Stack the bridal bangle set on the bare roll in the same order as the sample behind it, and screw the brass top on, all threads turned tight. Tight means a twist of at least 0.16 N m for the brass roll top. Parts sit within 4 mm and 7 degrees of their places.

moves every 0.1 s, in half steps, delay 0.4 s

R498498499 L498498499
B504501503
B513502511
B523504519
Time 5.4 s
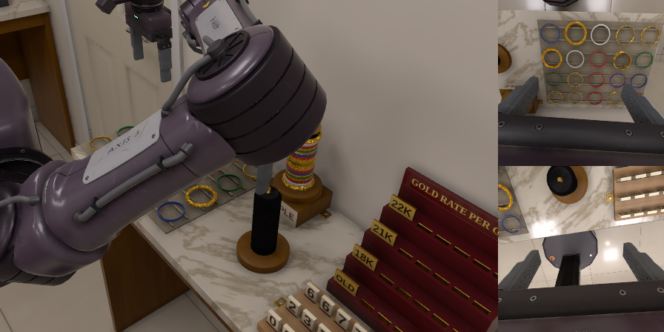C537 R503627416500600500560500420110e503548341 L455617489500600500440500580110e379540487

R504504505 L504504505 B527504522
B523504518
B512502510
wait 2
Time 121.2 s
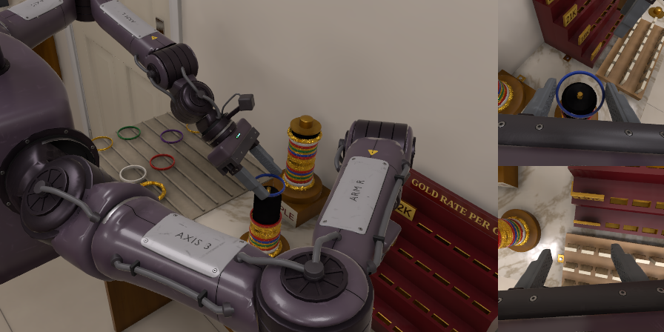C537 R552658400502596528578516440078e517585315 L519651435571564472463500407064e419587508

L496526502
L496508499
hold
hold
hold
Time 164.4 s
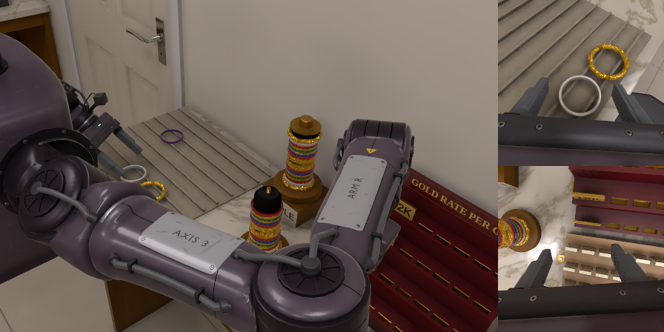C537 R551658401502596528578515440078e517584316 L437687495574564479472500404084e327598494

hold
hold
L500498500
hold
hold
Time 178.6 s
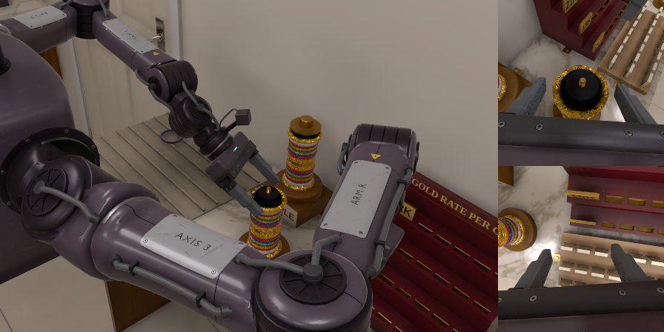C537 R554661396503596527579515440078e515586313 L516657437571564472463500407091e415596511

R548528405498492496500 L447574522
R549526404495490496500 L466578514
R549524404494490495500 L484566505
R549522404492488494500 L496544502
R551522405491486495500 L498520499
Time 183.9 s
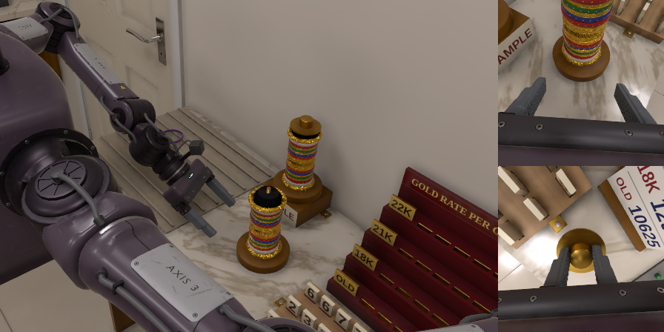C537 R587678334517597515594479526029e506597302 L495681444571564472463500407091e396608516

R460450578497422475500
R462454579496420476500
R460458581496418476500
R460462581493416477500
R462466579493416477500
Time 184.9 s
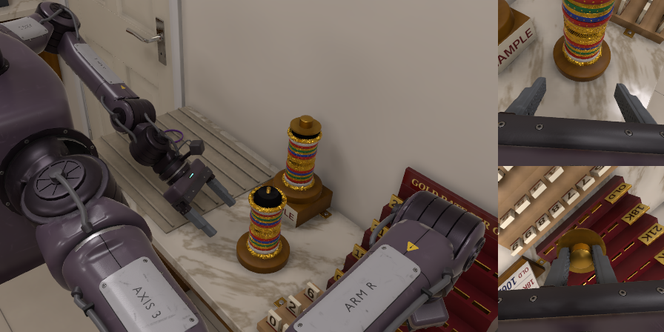C537 R567654378513590541467465587029e503596299 L496681445571564472463500407091e396608516

R464482576493412482500e551466568
R465482574496410482500
R463488575497410485500e543456579
R461490573498410486500e535440585
R463488570499410484500e526430591 L498498499500500500486
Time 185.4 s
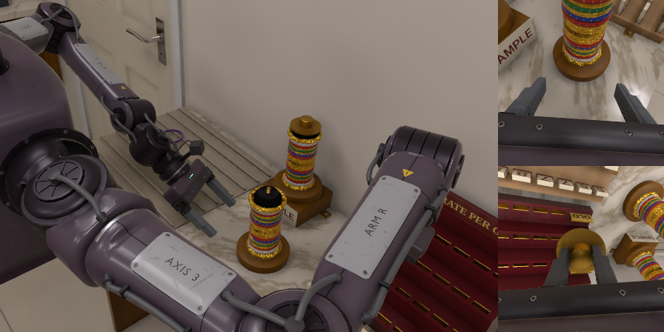C537 R558649399496592539408482534029e516590313 L496681445571564472463500407091e396608516

R463492567501410486500e519438596 L512500494
R460494565500410487500e515452602 L531504486
R455496564501410486500e507460602 L554514476
R450498562501412483500e494450596 L570522471
R438496548496422476500e484446579 L557528476
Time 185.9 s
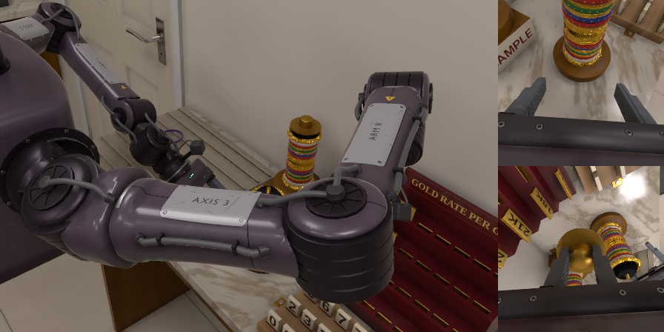C537 R548647419480595526413495450029e524575336 L497681444571564472463500407091e398608515

R430492532490436467500 L529530485
R439492511488464466500 L508526493
R458490495488490473500 L498518499
R481494493494500485500 L497510500
R495498496
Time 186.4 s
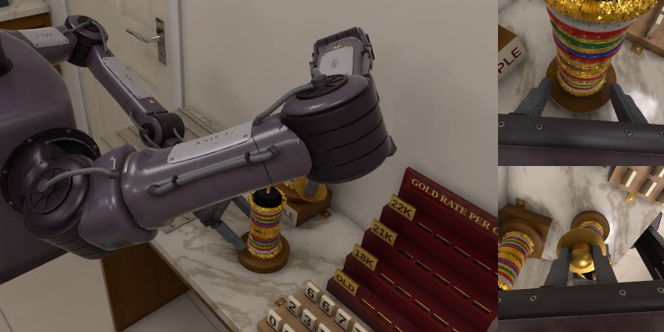C537 R534646434487599506473502404029e522561358 L512688438571565472463500407077e413613509

hold
hold
hold
hold
R498500499
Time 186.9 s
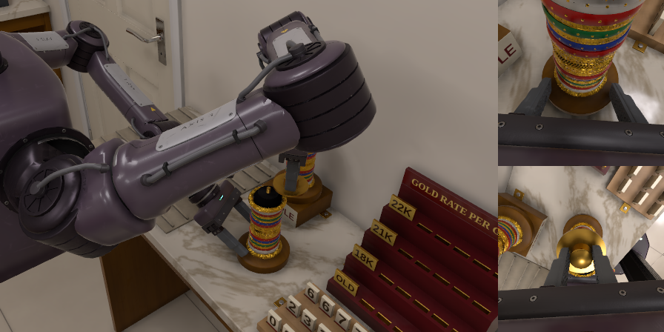C537 R528645433500600501477501403029e520558360 L512690438571564472463500407077e413615509

R500500497
R500500497
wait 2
R479498504 L499508502
R461498508
R457498510498500499500 L499510502
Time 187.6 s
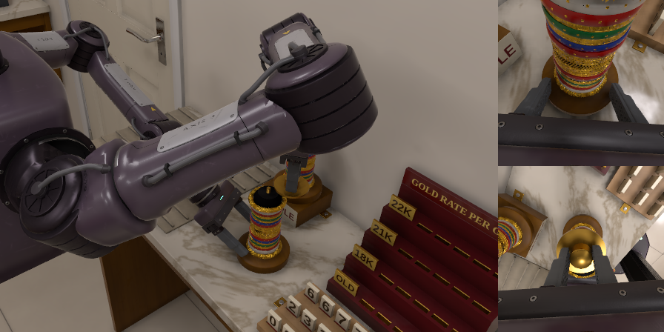C537 R528646433500600501477501403029e521558360 L512690438571564471463500407078e413615509

R462500506
R471502505
R482504504
R492504501
R496506499
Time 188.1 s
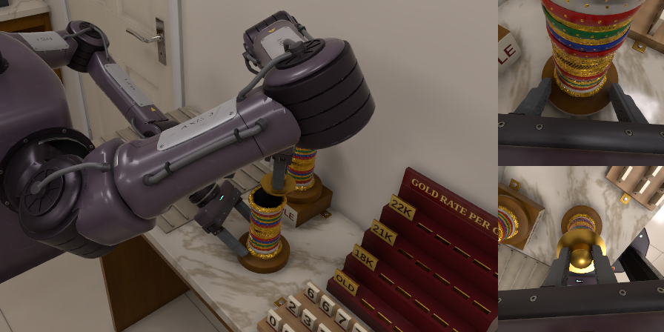C537 R520646435501600500477500403029e520558362 L512690438572564471463500407078e413615509

R498506499
R498506499
R498506499
R498508499
hold
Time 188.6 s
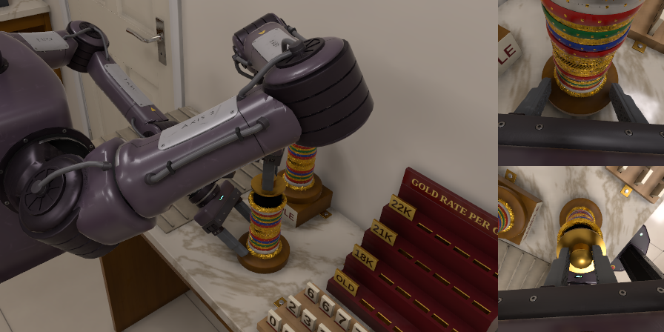C537 R517648436501600500477500403029e520558364 L512690438572564471463500407078e413615509

hold
R498496499
R498492499
R500490500
R503494500
hold
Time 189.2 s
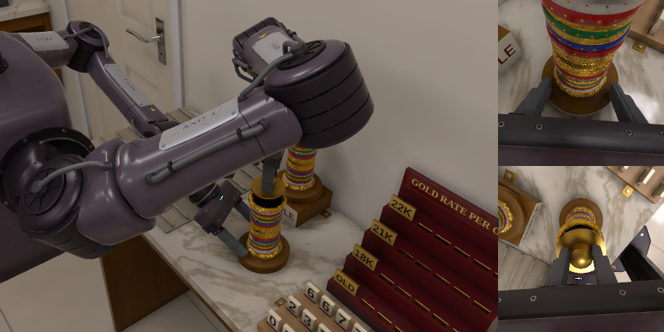C537 R517649435501600500477500403029e521559364 L512690438572564471463500407077e413615509

R500500500
R498504499
R498508499
hold
hold
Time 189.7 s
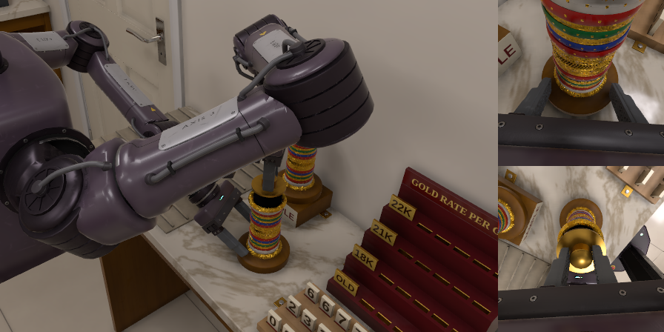C537 R518648436501600500477500403029e521559364 L512690438572564471463500407078e413615509

hold
hold
hold
R501500498
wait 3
R500504497
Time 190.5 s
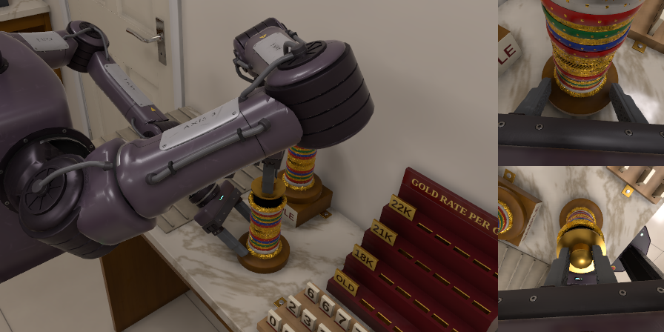C537 R518649436501600500477500403029e521559364 L512690438572564471463500407078e413615509

R500508497500508500500
R501506498500546500500
R501502498500588500500e505510504
R501498498500606500500e499500504
R501498498500610500500e499498504
R501498498500610500500
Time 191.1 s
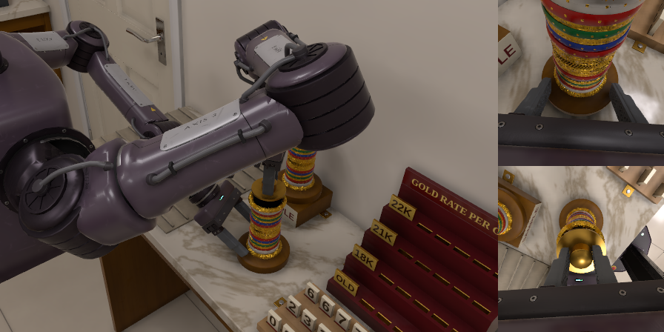C537 R518651436500600500470501405029e522561364 L512690438572564471463500407078e413615509

R503498500500610500500e498496506
R503498500500610500500
R504498501500612500500e500502503
R504498501500612500500e495492504
R504498501501612498500
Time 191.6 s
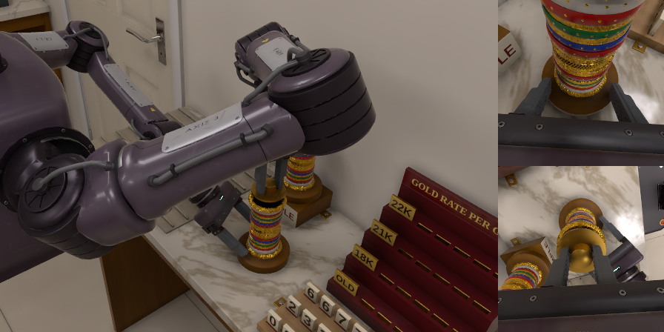C537 R517651435500600500404500473029e522561364 L512690438572564471463500407077e413615509

R506496499501612498500e499500502
R506496499501610498500e498496503
R506496499500610497500
R507496498500612497500e499500504
R507496498501612498500e496494505
